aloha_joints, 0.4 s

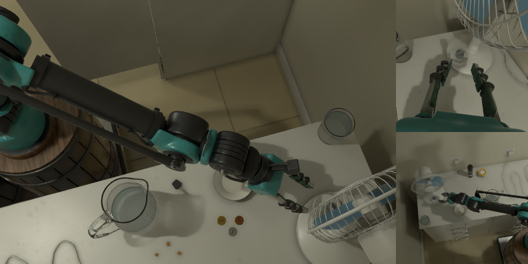R joints 33 28 120 -1 41 1, 916 -498 116, 63 -41 -66, -55 -84 0, 50. Camera 644 -606 1106, 7 32 -95, 96 -27 -2
[0.573, 0.482, 2.098, -0.009, 0.715, 0.012, 0.43]

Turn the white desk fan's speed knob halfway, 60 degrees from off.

[0.570, 0.531, 2.093, 0.002, 0.715, -0.002, 0.43]
